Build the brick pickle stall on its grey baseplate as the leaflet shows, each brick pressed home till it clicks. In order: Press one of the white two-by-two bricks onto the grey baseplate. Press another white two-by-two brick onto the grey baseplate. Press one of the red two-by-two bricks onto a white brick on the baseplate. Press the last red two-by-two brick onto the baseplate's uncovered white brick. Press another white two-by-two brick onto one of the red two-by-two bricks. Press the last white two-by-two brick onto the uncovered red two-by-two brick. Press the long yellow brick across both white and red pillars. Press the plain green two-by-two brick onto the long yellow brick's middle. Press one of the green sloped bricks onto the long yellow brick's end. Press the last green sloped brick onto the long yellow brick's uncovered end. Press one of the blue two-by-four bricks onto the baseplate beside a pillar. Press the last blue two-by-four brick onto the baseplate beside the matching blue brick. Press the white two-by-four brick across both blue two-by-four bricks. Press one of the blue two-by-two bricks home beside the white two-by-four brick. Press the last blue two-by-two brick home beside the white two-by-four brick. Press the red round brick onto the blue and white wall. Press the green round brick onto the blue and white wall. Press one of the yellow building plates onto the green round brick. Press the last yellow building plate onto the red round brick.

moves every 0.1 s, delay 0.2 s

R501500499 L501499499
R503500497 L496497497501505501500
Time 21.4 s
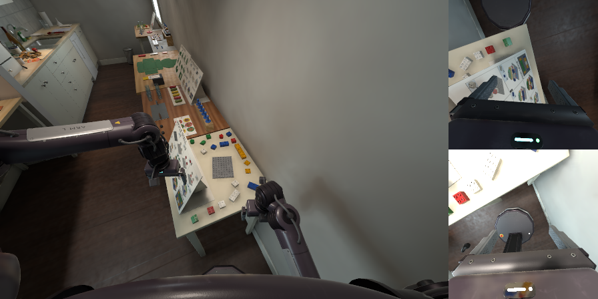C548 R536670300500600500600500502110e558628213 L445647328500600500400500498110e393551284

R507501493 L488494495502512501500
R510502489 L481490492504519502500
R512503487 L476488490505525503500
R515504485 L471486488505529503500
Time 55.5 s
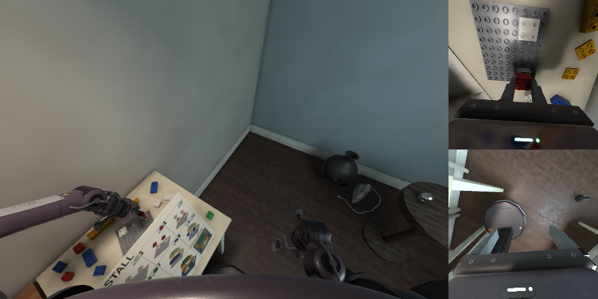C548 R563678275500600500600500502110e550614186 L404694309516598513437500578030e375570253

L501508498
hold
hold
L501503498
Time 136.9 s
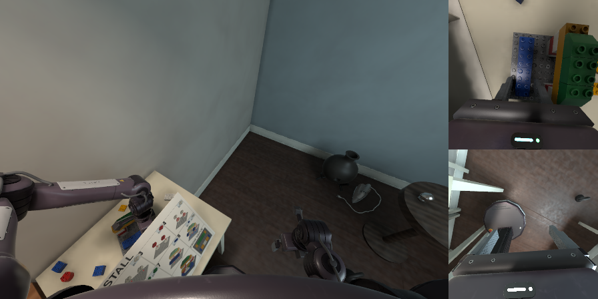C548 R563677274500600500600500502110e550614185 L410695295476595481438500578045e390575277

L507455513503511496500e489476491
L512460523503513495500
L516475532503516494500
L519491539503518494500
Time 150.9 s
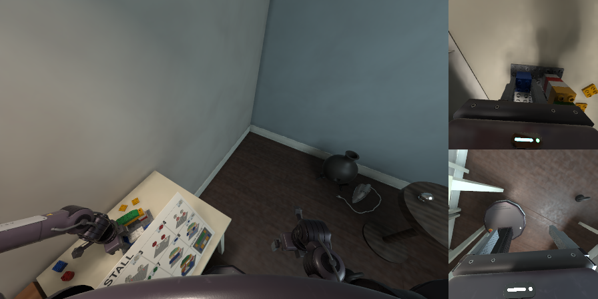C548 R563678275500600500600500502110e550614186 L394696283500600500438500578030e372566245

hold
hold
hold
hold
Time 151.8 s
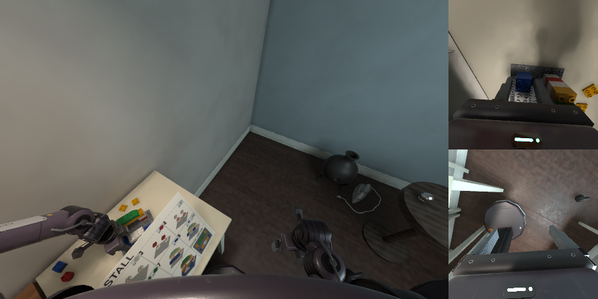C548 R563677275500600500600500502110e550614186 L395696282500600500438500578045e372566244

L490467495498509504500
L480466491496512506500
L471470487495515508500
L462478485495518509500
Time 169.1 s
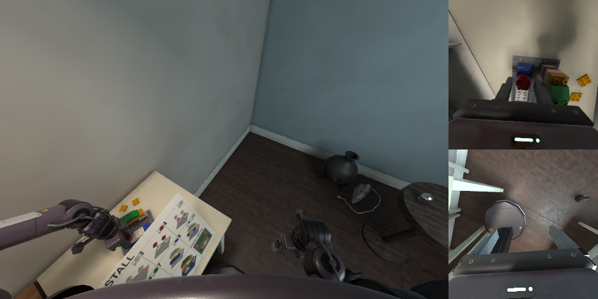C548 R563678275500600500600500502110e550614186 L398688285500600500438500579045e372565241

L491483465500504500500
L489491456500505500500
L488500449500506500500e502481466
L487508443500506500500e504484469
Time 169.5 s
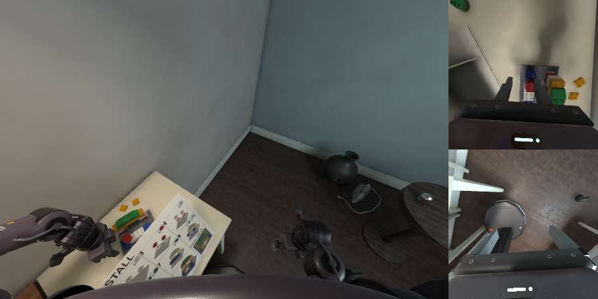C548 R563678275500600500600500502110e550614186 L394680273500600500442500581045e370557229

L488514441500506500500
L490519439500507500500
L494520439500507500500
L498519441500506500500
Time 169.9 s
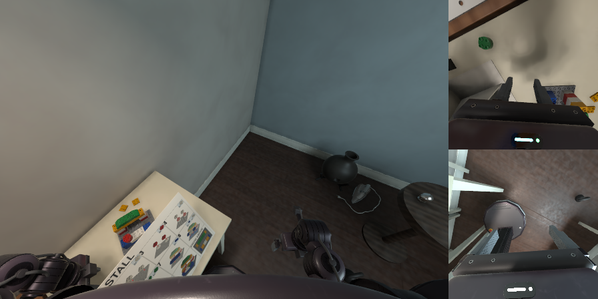C548 R563678275500600500600500502110e550614186 L388684249500600500450500587045e371549217

L501515453500505500500e497503514
L501510465500504500500e497505517
L503506476500503500500e498506513
L503504485
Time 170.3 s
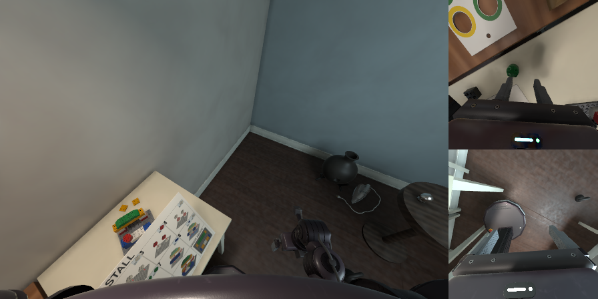C548 R563678275500600500600500502110e550614187 L387692226500600500458500591045e371548219

L502502492
hold
hold
hold
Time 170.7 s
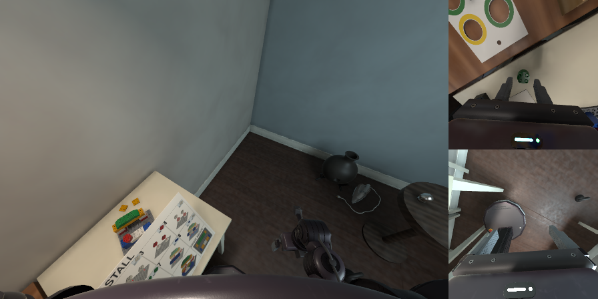C548 R563678275500600500600500502110e550614186 L388694220500600500460500592045e371550223

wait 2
L501508500500501500500
L500517500
L500518500
L501515500
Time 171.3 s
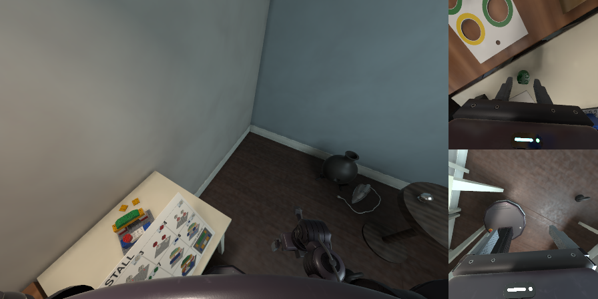C548 R563678275500600500600500502110e550614186 L387696220500600500461500592045e370552224

L501510500
L501505499500500500475
hold
hold
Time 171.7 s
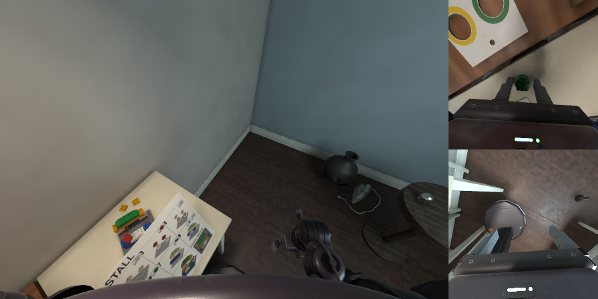C548 R563678275500600500600500502110e550614186 L387702220500600500461500592045e370559228

hold
hold
hold
hold
hold
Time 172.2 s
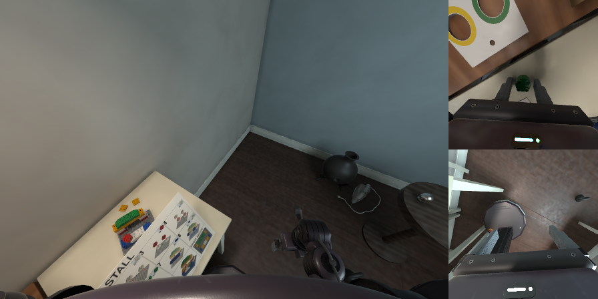C548 R563678275500600500600500502110e550614186 L387703220500600500461500592038e370559228

hold
L501492500
L501484501
L499478509
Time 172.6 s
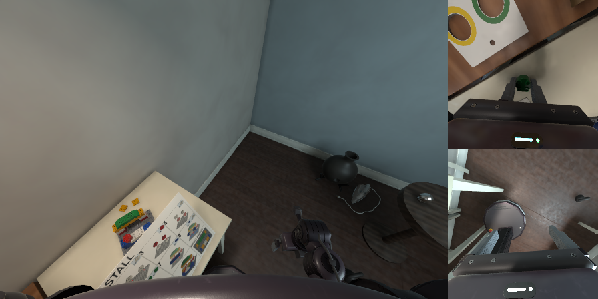C548 R563678275500600500600500502110e550614186 L387702220501600500461500592030e370559228

L499475520
L502474531
L506475540500499500500
L510478548500497500500
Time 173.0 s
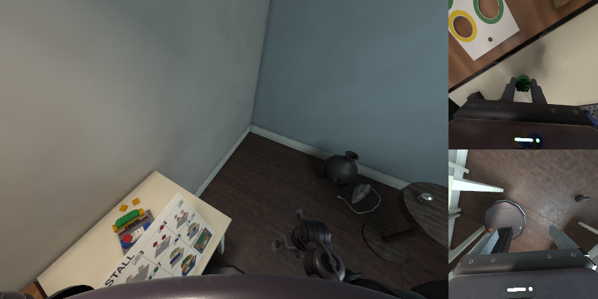C548 R563678275500600500600500502110e550614187 L387693227500600500461500592030e371550223

L514482554500496500500
L518485558500495501500
L521488559500494500500
L523490558500493500500
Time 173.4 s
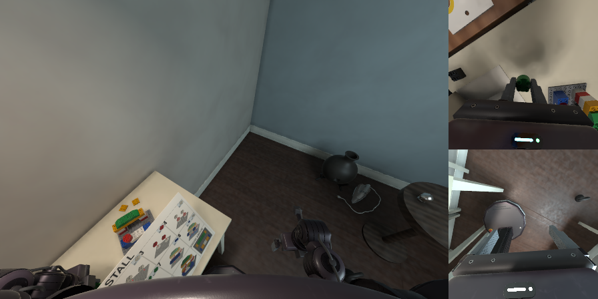C548 R563678275500600500600500502110e550614186 L392683249500600500456500590030e371546220

L524492558500492500500
L525497557500492500500
L524502555500493500500
L520509544500494501500
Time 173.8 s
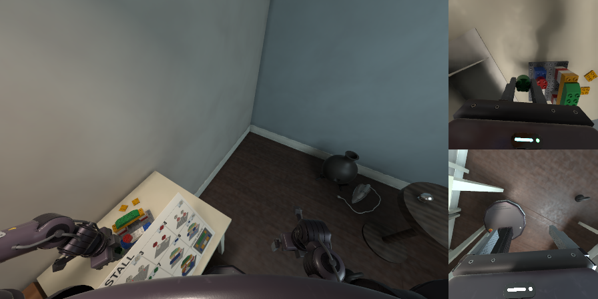C548 R563678275500600500600500502110e550614186 L402680275500600500446500584030e370556229

L515515531500495501500
L511516521500497500500
L507512512500498500500
L504509505
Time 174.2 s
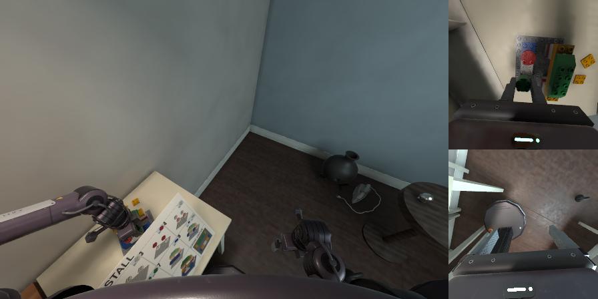C548 R563678274500600500600500502110e550614185 L409685292500600500439500580030e373569244

L502507501501500500500
L501504499
hold
hold
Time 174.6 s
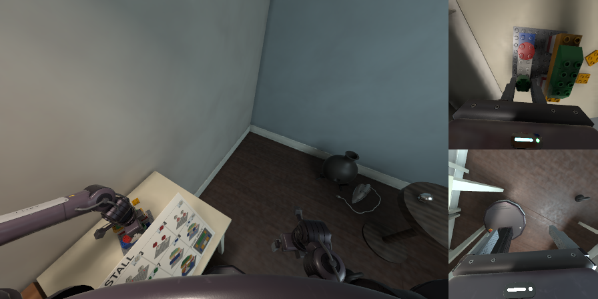C548 R563678275500600500600500502110e550614186 L410689295500600500439500579030e375573248

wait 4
L500501499
L500502499
L501503499
L501504499
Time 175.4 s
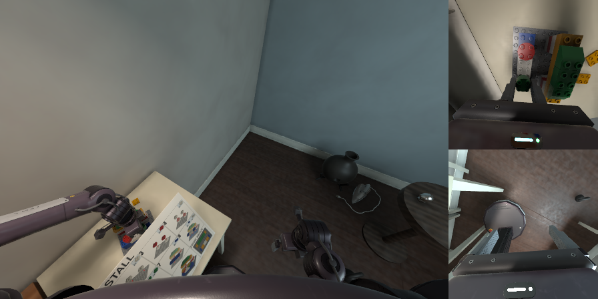C548 R563678275500600500600500502110e550614186 L410689295500600500439500579030e375574248

L501506499
L501508499
L501508499
hold
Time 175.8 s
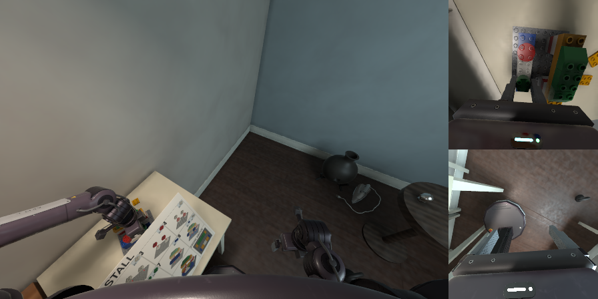C548 R563678275500600500600500502110e550614186 L410691295500600500439500579030e375574249

hold
L501503499
L501500499500500500515
hold
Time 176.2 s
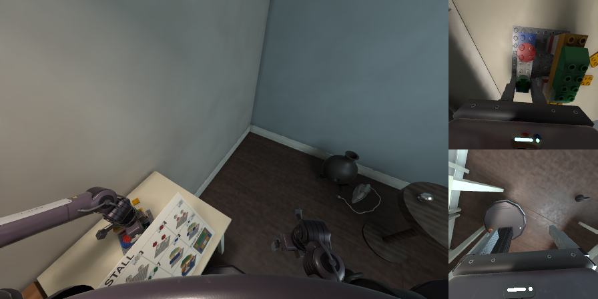C548 R563678275500600500600500502110e550614186 L410692296500600500439500579030e375575250

hold
hold
hold
hold
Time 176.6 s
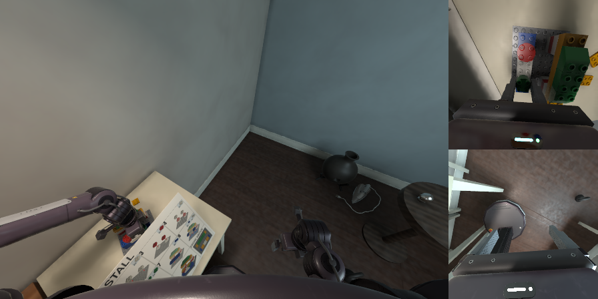C548 R563678275500600500600500502110e550614186 L410691295500600500439500579030e375575249

hold
hold
L501496499
L501484499
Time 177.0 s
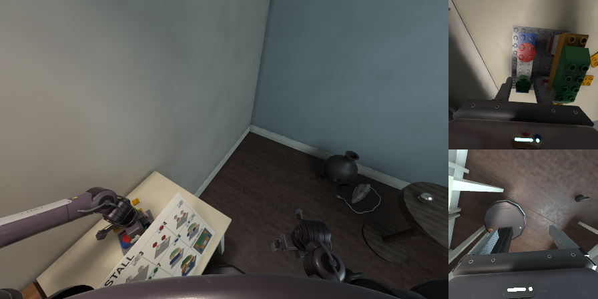C548 R563678275500600500600500502110e550614186 L410692295500600500439500579045e375575249

L500471500
L498462503
L495458507
L488461516
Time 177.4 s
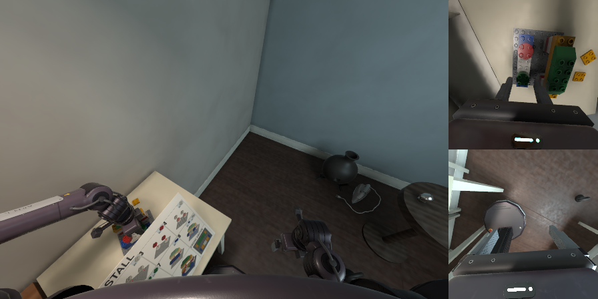C548 R563678275500600500600500502110e550614186 L410683296500600500439500579045e374572247

L482470525499499500500
L477485532
L474499536e506505520
L472514539e509510525
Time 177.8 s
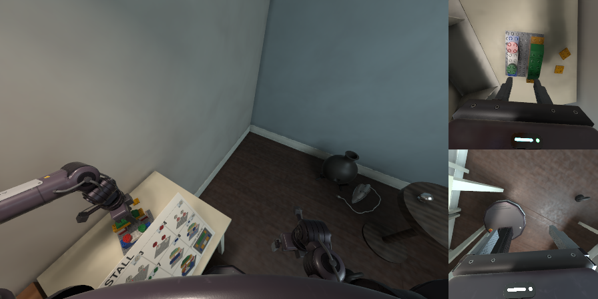C548 R563678275500600500600500502110e550614186 L402668307500600500438500578045e373567247

L472525539e513515529
L475536534500499501500
L479540530
L484536521
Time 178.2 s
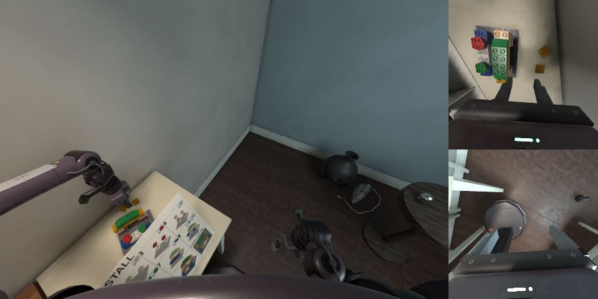C548 R563678275500600500600500502110e550614185 L391676321501600499438501578045e377571256

L489527514
L493519508
L497513504
L499506501
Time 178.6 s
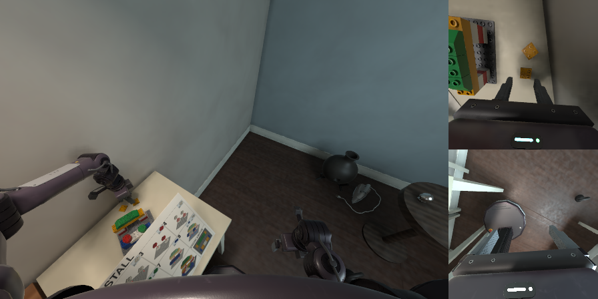C548 R563678274500600500600500502110e550614185 L384691330500600499437501578045e386580268

L500501500501500500500
hold
hold
hold
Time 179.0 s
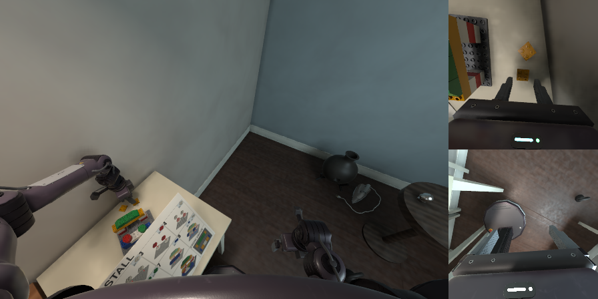C548 R563678274500600500600500502110e550614185 L383694332500600500437500578045e388582270

L501508499
L501517499
L501520499
L500518500
L501512499
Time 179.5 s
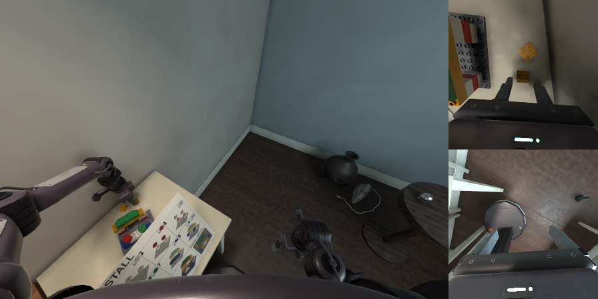C548 R563678274500600500600500502110e550614185 L383698332500600500437500578045e390585271

L501505499500499500475
L501501498
hold
hold
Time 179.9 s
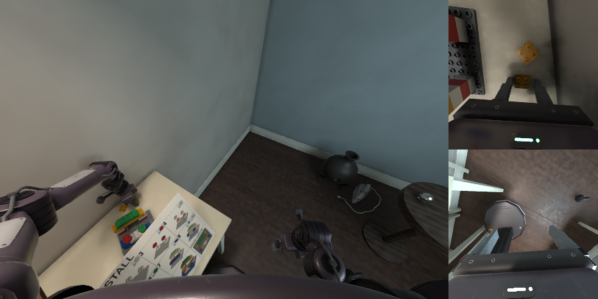C548 R563678274500600500600500502110e550614185 L383704332500600500437500577045e394588274

hold
hold
L501496499
L501485499
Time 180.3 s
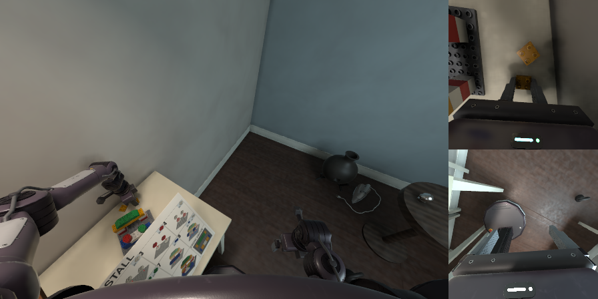C548 R563678274500600500600500502110e550614185 L383704332500600500436500577031e394588274

L501471498
L506462492
L512459484500501500500
L518457476
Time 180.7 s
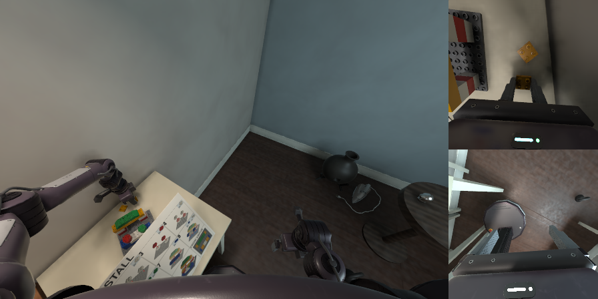C548 R563678274500600500600500502110e550614185 L383698331500600500436500577031e390585271

L523457469e477474471
L528461463e480475469
L532469458499501500500e485480471
L534480456
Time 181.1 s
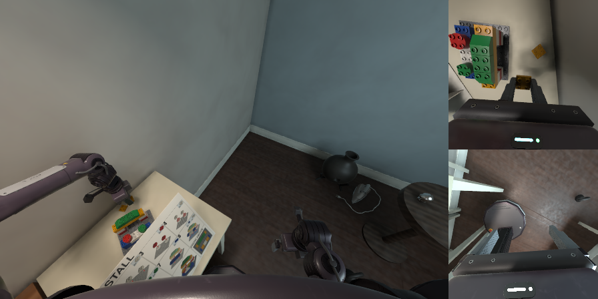C548 R563678274500600500600500502110e550614185 L390679322500600501437499578031e378574258

L532493456
L527511464
L520525474
L514527483
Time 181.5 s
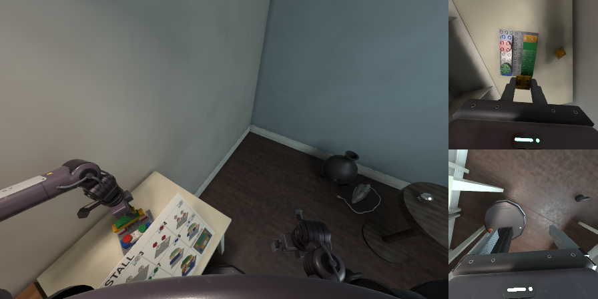C548 R563678275500600500600500502110e550614186 L405671302499600500438500578031e372567246

L509523489
L505518494
L502514497501501500500
L500507498
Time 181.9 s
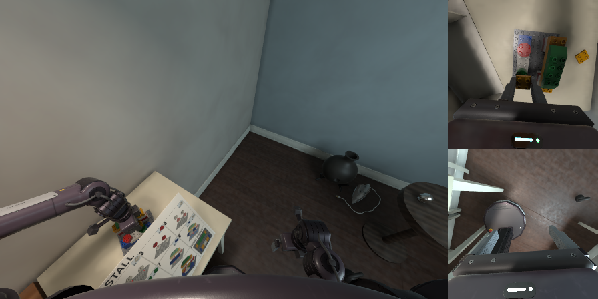C548 R563678275500600500600500502110e550614186 L410681296500600500438500578031e373570247

hold
L501499499
hold
hold
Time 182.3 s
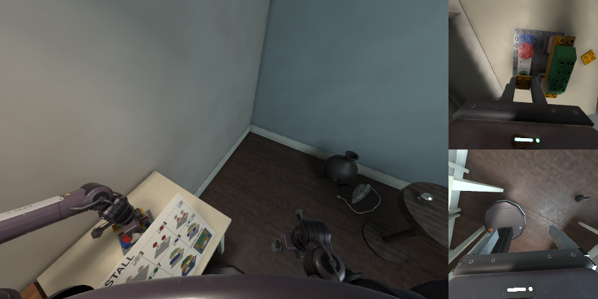C548 R563678275500600500600500502110e550614186 L410685295500600500438500579031e374572247

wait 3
L501501499
L500503499
L500504499
L501504499
L501506499
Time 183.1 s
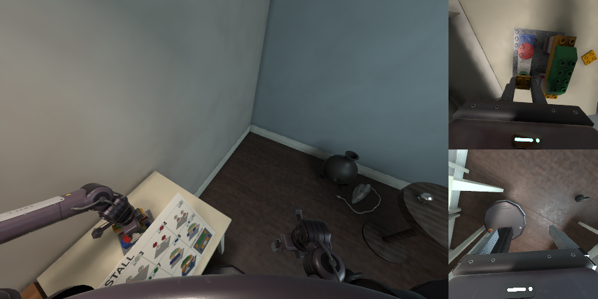C548 R563678275500600500600500502110e550614186 L410686295500600500438500579031e374572247

L501508499
L501509499
hold
hold
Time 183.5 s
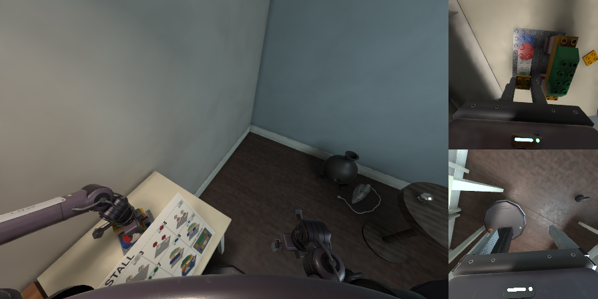C548 R563678275500600500600500502110e550614187 L409687296500600501438500579031e374573249

L501506499
L501503499
L501501499
L501500499
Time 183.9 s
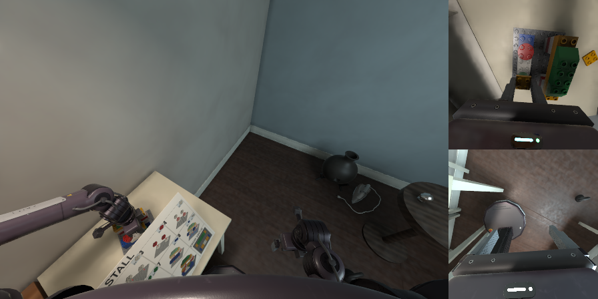C548 R563678275500600500600500502110e550614187 L410687296500600501438500579031e374573248

L501498499
L501497499
L502497499
L502498500500499500500
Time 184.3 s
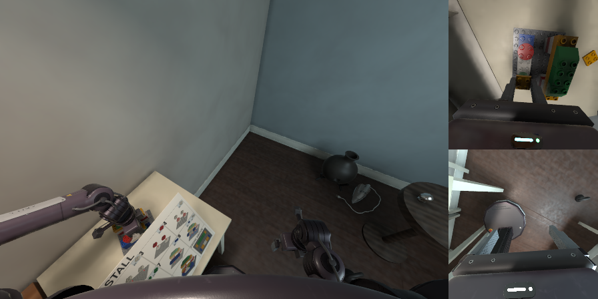C548 R563678275500600500600500502110e550614186 L410687295500600500438500579031e374573247

L502501500
L501503500
L501506499
L500509499
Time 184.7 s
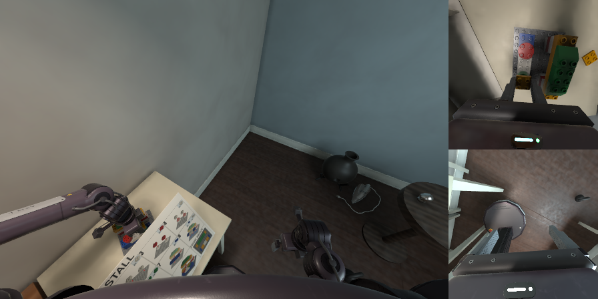C548 R563678275500600500600500502110e550614186 L410687296500600500438500578031e374573248

L500510499
hold
hold
L500507499
